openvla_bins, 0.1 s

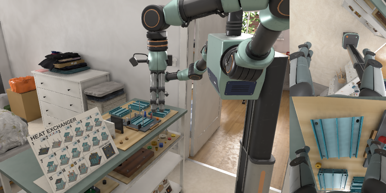R 116 85 1827, 3 94 33, -50 30 -81, 126, tips 0 -81 142, 12 80 143, -12 80 144. L 42 5 711, 3 94 33, 8 -34 94, 126, tips 0 75 145, 12 -74 147, -12 -74 147. Base. Camera 759, -3 -94 -33

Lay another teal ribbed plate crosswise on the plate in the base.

129 135 129 128 128 128 255 128 128 128 128 128 128 128 128 128 128 128 128 128 128 128 255 128 128 128 128 128 128 128 128 128 128 128 128
